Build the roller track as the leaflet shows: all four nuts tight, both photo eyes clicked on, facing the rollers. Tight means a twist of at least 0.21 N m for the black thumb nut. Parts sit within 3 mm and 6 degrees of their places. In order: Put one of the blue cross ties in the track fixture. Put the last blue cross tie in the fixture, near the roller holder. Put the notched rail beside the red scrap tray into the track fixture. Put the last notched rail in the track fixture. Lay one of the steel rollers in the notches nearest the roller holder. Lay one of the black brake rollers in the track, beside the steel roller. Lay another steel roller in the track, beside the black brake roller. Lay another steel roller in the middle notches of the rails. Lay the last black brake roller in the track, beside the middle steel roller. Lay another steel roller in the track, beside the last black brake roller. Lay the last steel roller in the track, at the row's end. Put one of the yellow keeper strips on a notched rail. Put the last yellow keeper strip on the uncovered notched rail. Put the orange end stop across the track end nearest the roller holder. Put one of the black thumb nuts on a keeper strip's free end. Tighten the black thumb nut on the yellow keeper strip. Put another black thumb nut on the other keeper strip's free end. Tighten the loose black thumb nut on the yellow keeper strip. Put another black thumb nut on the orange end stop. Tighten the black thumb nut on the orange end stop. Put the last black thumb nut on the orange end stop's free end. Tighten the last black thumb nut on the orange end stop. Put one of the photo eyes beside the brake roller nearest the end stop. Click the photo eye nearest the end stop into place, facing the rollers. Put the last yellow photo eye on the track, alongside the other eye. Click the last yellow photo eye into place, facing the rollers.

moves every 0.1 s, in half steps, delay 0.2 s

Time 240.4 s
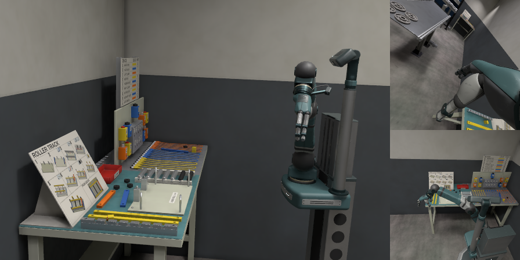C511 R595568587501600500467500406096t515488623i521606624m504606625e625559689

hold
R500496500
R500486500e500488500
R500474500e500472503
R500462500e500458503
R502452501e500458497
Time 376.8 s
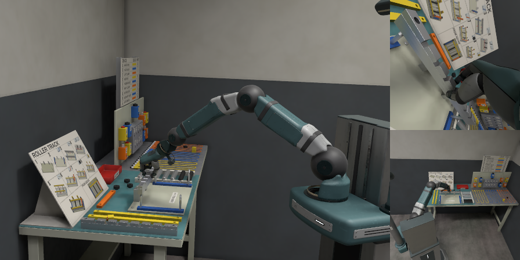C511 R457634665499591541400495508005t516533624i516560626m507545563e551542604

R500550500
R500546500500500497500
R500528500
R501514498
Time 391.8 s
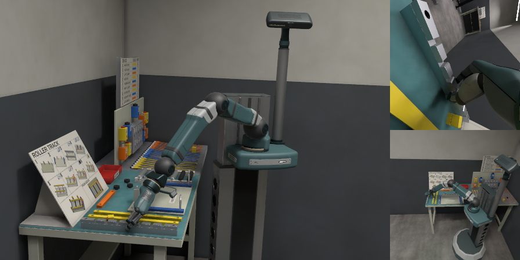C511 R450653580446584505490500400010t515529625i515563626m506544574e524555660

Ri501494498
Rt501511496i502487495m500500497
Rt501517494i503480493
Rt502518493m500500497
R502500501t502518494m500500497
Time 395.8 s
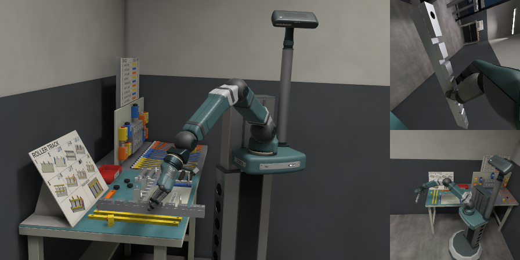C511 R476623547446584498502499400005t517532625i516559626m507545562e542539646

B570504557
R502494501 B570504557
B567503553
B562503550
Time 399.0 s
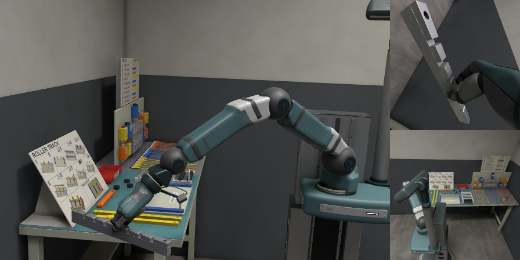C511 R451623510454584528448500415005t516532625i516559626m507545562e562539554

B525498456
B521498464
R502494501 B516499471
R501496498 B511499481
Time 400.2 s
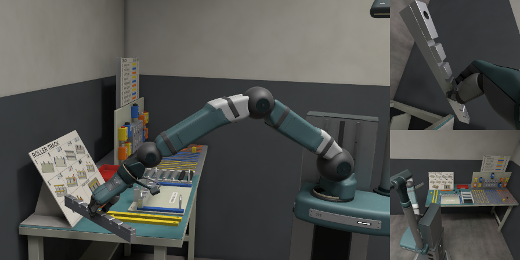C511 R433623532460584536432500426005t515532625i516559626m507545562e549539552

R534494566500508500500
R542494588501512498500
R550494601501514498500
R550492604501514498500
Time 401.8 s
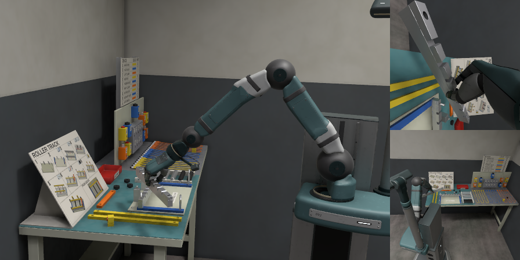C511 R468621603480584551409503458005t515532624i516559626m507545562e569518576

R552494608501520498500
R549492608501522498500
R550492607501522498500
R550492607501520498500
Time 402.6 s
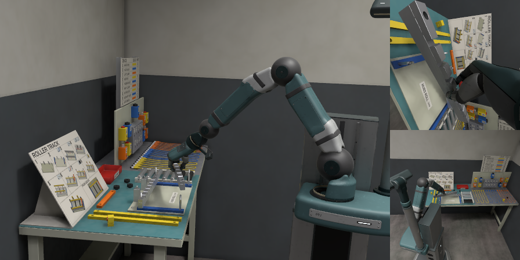C511 R488620646496583556401505486005t515532624i516559626m507545562e577516589

R529522559
R516534528
R505526507
hold
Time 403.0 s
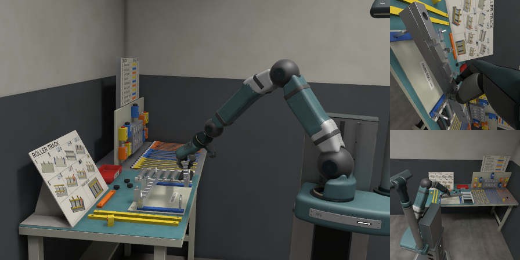C511 R495623661503583556400506496005t515532624i516559626m507545562e578518596

R503496500502500501500
hold
hold
hold
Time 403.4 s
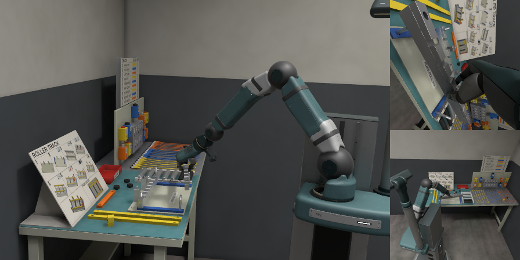C511 R496625662503582557400506496005t515532624i516559626m507545562e576520597

hold
hold
hold
R501496498
hold
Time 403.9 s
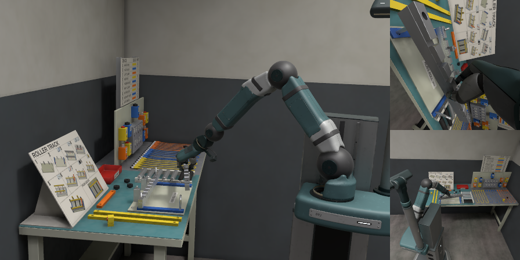C511 R496625662503582557400506496005t515532624i516559626m507545562e576519597

Rt501519493i503482493
hold
hold
R501498498499502502500
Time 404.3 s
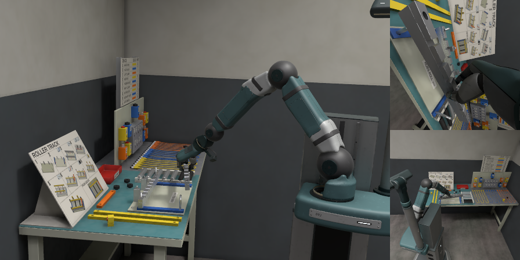C511 R496625661503582557400506496005t515532624i516559626m507545562e576519597

hold
R501498498498504503500
R500498500499504504500
R501500498498504506500
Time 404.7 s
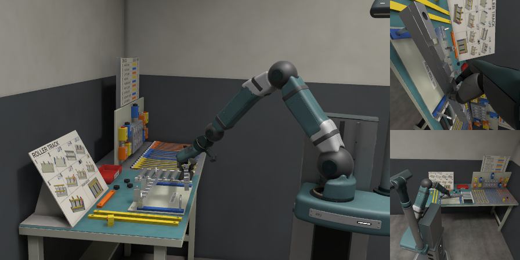C511 R496625661502583556400505497005t515532624i516559626m507545562e576519597

R501500498498504506500
R501500498498506506500
R501500498496504505500
R501500498496504505500
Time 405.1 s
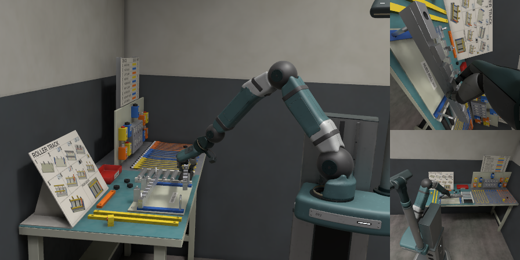C511 R496626661501584555400501500005t515532624i516559626m507545562e576520597

R501500498498504506500
R503500500498504506500
R503500500498504506500
R500500500498504506500
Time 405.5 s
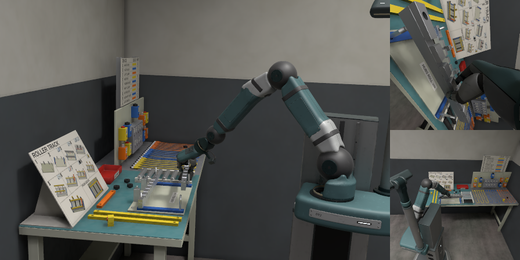C511 R496627661500585553400498503005t515532624i516559626m507545562e576520597

R501500498496504505500
R501500498496504505500
R503500500498504506500
R503502500499504504500
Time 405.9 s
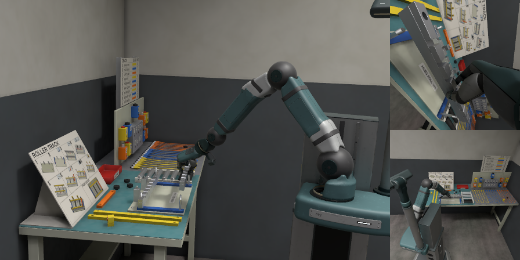C511 R496627661499586551400495507005t515532624i516559626m507545562e576520598

R501502498498504503500t502519493
R501504498499502502500
R500506500
R500508500
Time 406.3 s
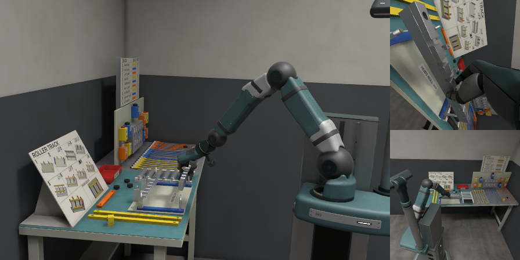C511 R496628661498587550401492510005t515532624i516559626m507545562e576520598

R500504500
hold
hold
hold
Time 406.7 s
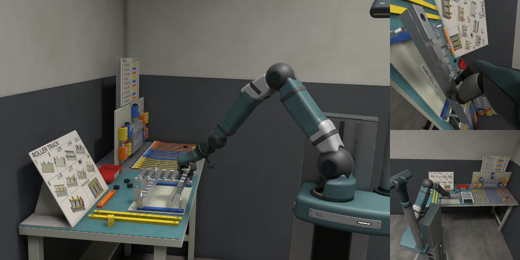C511 R496630661498586550401492510005t516532624i516559626m507545562e575521599

R501492498
R501490498
R501490498498500499500
R498494499498498496500
R497494500499498494500
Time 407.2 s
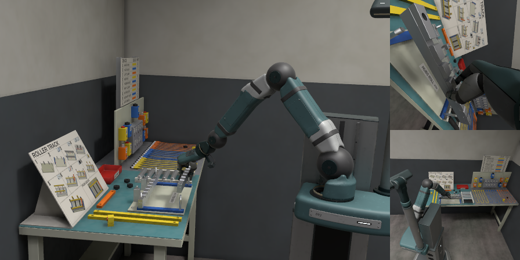C511 R496629661498586550401492510005t516532624i516559626m507545562e575521599

R498496499499498494500
R500496500499498494500
R500498500498498493500
R500500500499498494500
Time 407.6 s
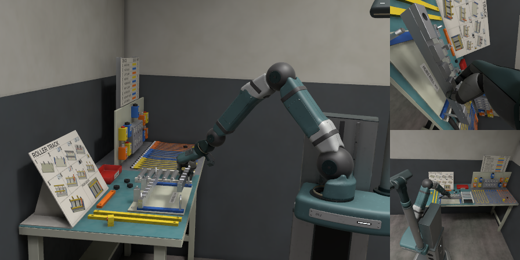C511 R496629661500587549400495508005t516532624i516559626m507545562e575521598

R498502499498498496500
R498504499
R500506500
R501506498
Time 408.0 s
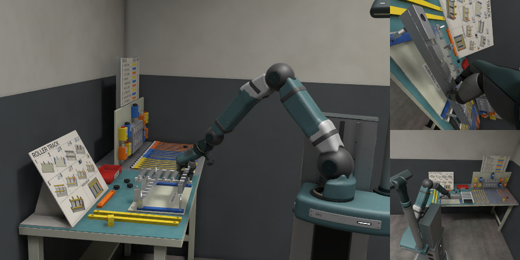C511 R495630661503587548400499507005t516532624i516559626m507545562e575521599

R501502498
R501500498
hold
hold
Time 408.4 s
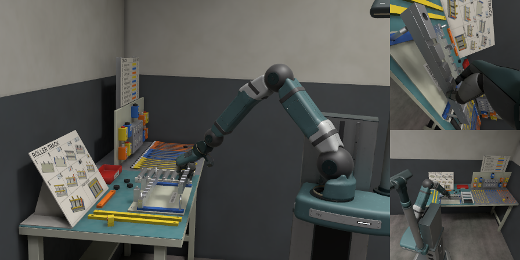C511 R495632661503588548400499507005t516532624i516559626m507545562e574522599

hold
R501496498502500501500
R501498498503498502500
R503502500
R503506500502500501500
R502506501502500501500
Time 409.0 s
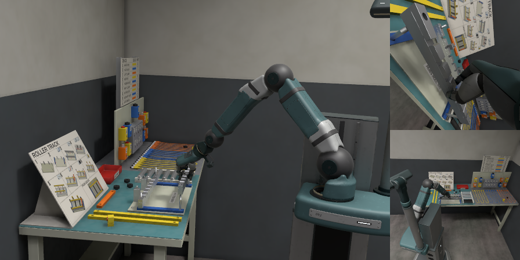C511 R495632661502587549400498507005t516532624i516559626m507545562e574522599

R500506500
R501504498
R501502498
R501500498
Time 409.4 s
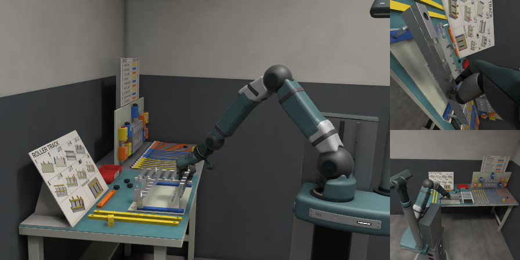C511 R496634661501587550400498506005t516532624i516559626m507545562e573523600

hold
hold
R500506500
R500516500
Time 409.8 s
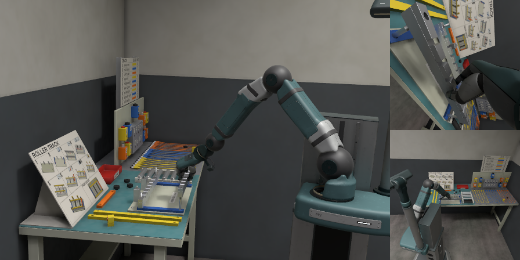C511 R496635661501587550400498506005t516532624i516559626m507545562e573523600

R501534498502500501500
R501544498
R503548500
R502542501502500501500
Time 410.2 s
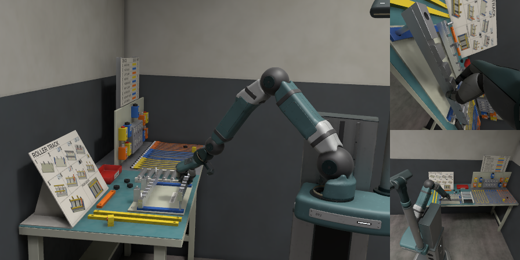C511 R496640661501586550400497506005t516532624i516559626m507545562e571525601

R501528498
R501514498
hold
R501500498
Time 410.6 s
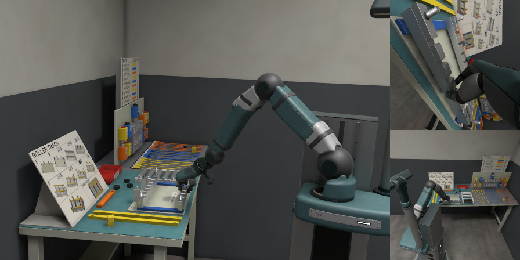C511 R496648661500586551400497506005t516532624i516559626m507545562e567530605

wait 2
R500502500t500514495i502486495
Rt500505499i501495499
Rt500499500i500501500
Rt500497500i499503500
Rt500495500i499505500
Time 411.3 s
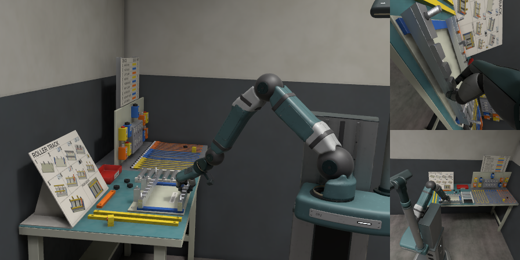C511 R496648661500586551400497506006t516532624i516560626m507545562e566531605

Rt500494500i500506500m500499505
Rt500497500m500499504
Ri500502500m500499507
Rt500501500
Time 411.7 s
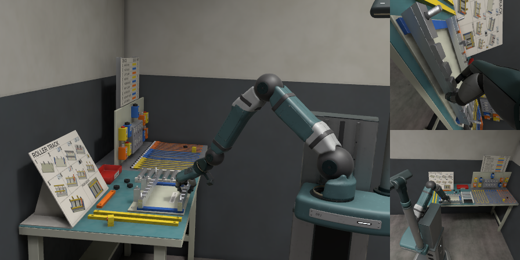C511 R496648661500586551400497506013t515527624i515565626m507545564e566531605

Rm500501504
R500498500m500500502
R500490500m500500502
R500480500m500500502
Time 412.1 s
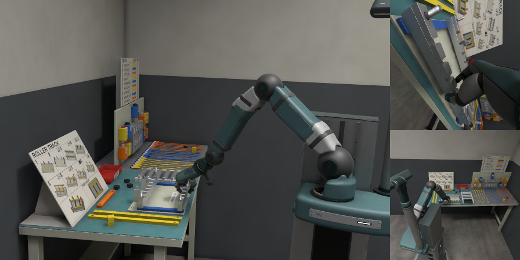C511 R496648661500586551400497506015t515526624i515567626m507544570e566531605

R500464500m500500502
R500448500
R501426498m500500502
R500412500
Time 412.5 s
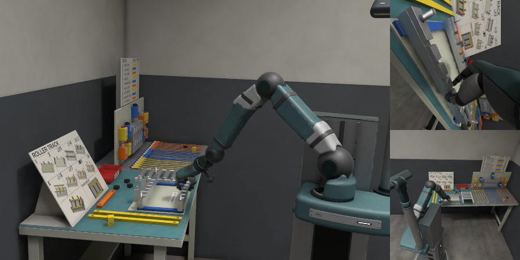C511 R496644661500586551400497506014t515527624i515567626m507544573e568529604

R502422501
R502444501
R500472500
R500490500
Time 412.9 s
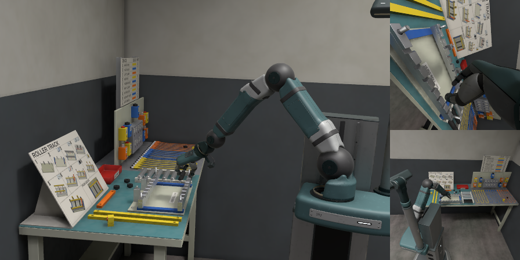C511 R496629661500586551400496506014t515527624i515567626m507544574e575521598

hold
hold
hold
B498500502
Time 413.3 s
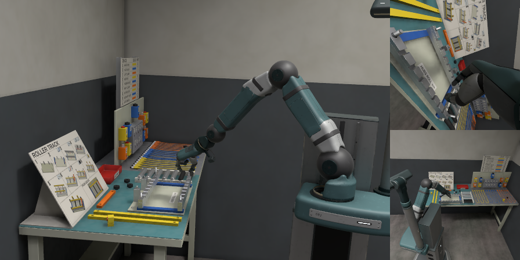C511 R496625661500586551400497506014t515527624i515567626m507544574e577519597

B493500510
B484500520
B475499532
R499500502 B466499542
B459498552
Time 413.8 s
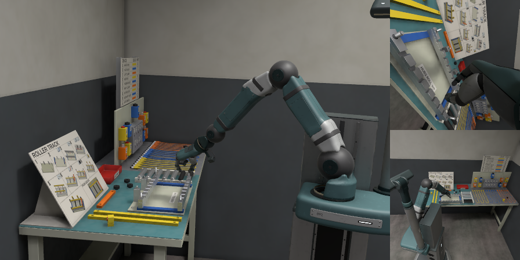C511 R495625660499586551400497503014t515527624i515567626m507544574e577519599

R498500499 B452497560
B446497568
B441496573
R500500500 B437496578
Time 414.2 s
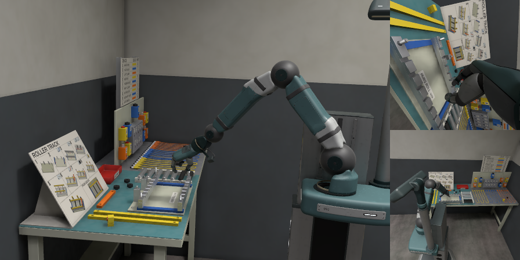C511 R490625656492586550401497489014t515527624i515567626m507544574e580519607

B435495582
B433495584
B432495585
B433495583
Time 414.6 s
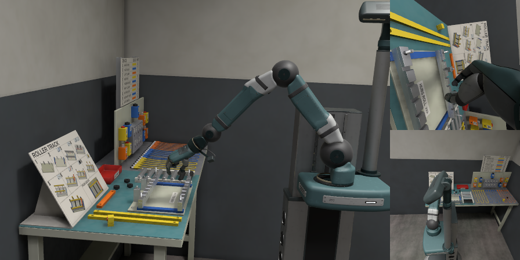C511 R484625649481586547405497468014t515527624i515567626m507544574e583519621

B435495581
B439495577
B443496570
B449497563
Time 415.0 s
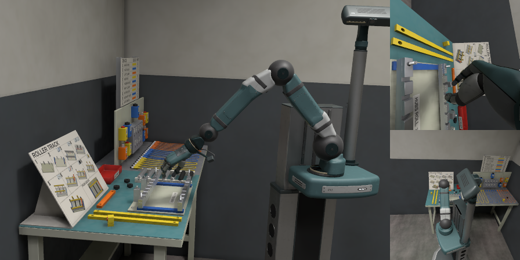C511 R479625640470586541416496446014t515527624i515567626m507544574e582519636

R500500500 B455497555
B462498547
B470498537
R500500500 B478499526
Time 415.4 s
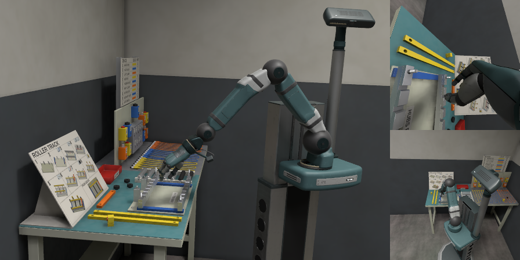C511 R477625633463586535427496431014t515527624i515567626m507544574e579519648

R500500500 B487499515
R500500500 B493499503
B490499490
B478500473
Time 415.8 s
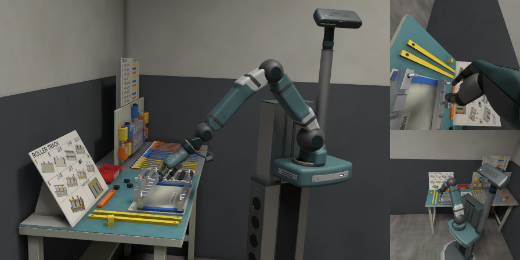C511 R476625630460586532433497426014t515527624i515567626m507544574e576519654

R498500506 B464501455
B452502439
R498500503 B443503429
B439504422
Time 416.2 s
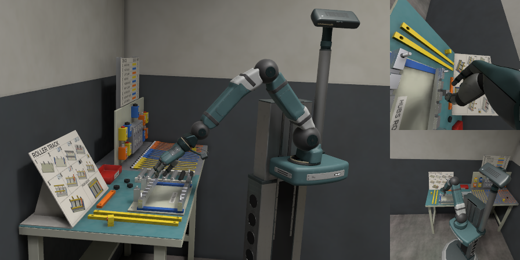C511 R470625646462586535429497430014t515527624i515567626m507544574e571519664

R500500503 B438504421
B441504425
B447504433
B457503444
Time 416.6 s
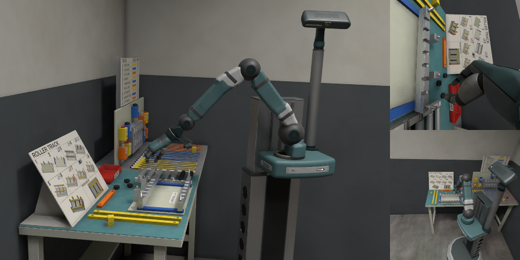C511 R456625699470586541416497446014t515527624i515567626m507544574e559519695

B469502461
R501498496 B483501479
hold
R499500494
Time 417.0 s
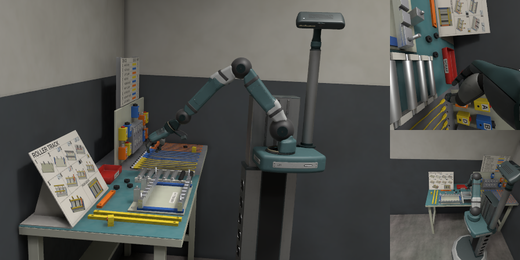C511 R453625741477586545408497460014t515527624i515567626m507544574e554519721

hold
hold
hold
hold
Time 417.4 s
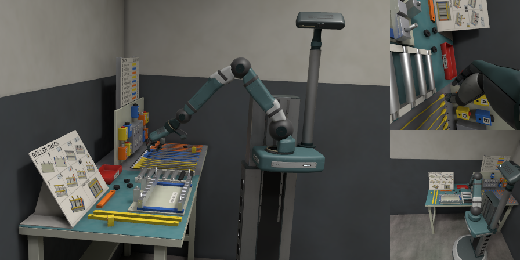C511 R453625744477586546408497461014t515527624i515567626m507544574e554519723

R497500498496504499500t500501500i500499499
R491498495490508497500
R483498492483514496500i500499500
R477498487477520497500
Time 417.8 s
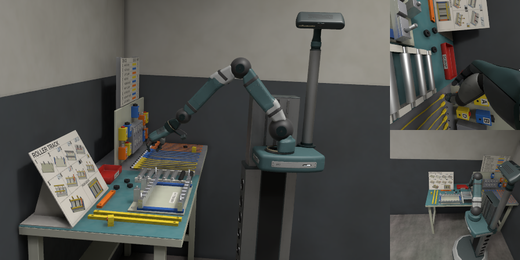C511 R453625743478587545408496462014t515527624i515567626m507544574e554519723

R476500486473524496500
R474498484472524493500
R476498486472526493500
R476498486474526494500
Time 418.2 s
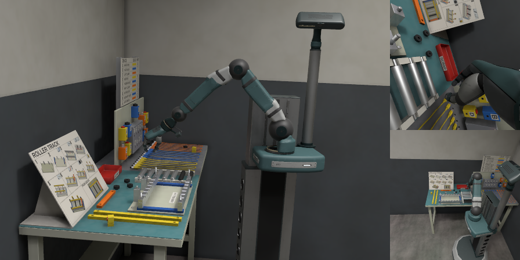C511 R449625741485593534404494474013t516527624i515566626m507544575e552521723

R474498484474526494500
R474500484475526493500
R477512487478524495500
R480528489483520496500
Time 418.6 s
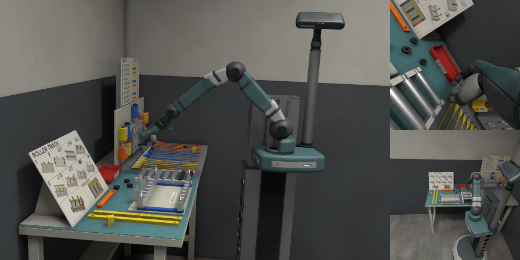C511 R445625737495598517400496494013t516528624i515566626m507544575e548524723

R488554493488514498500
R494574495494508498500
R498570499
R500550500
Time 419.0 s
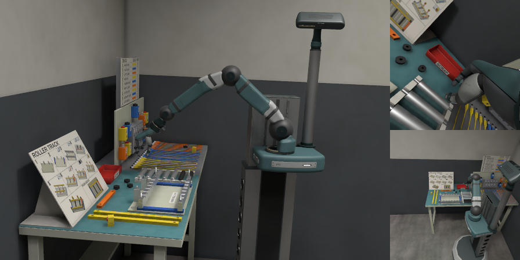C511 R441631735500600505400500508013t516528624i515566626m507544575e543530723

R503526500
hold
hold
R500500500
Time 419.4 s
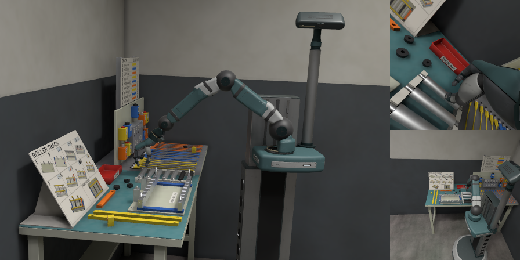C511 R441642734501600504400500509013t516528624i515566626m507544575e538535723

hold
R500500500500500500500
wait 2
R500528500
R497554500
R497556500
R500538500
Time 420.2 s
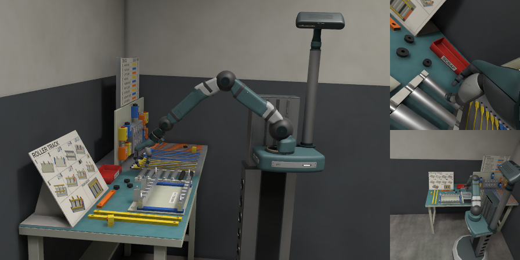C511 R441643734500600504400500509013t516528624i515566626m507544575e538536724

R503520500
R503514500
hold
hold
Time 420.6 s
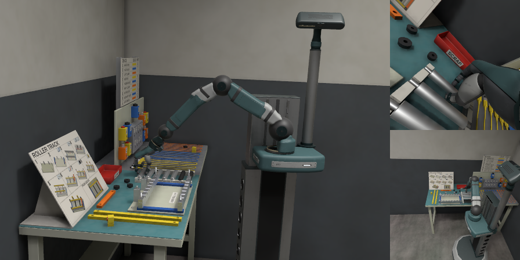C511 R441652734501600504400500509013t516528624i515566626m507544575e534541724

hold
Rt499505500i500494500
hold
Ri500498500
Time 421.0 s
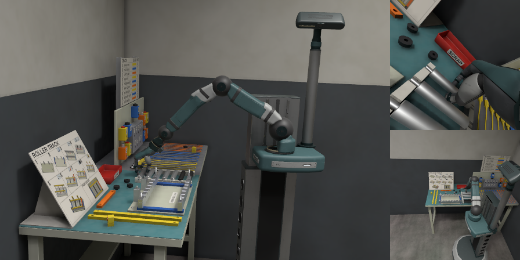C511 R441653734500600504400500509012t515528624i515566626m507544575e534541724

R500500500t501505499i501493498m500500499
Rt501510497i502487496m500500497
Rt502515495i503483494
Rm500500497
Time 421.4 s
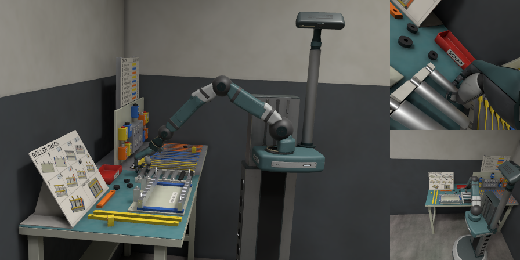C511 R441653734500600504400500509009t515530625i515563626m507544573e534541724

Rt502517495i503483495m500500497
Rm500500497
Rt501517495m500500497
hold
Ri502483494m500500497
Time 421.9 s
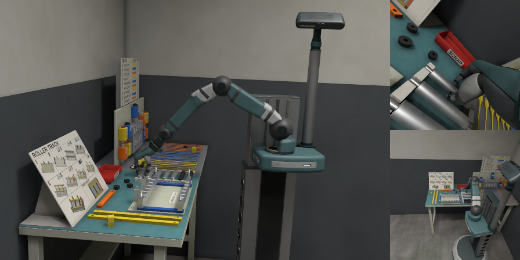C511 R441653734500600504400500509008t515530624i516562626m507544569e534541724

hold
Rm500500497
R500498500
R500492500m500500497
R500480500
R500462500
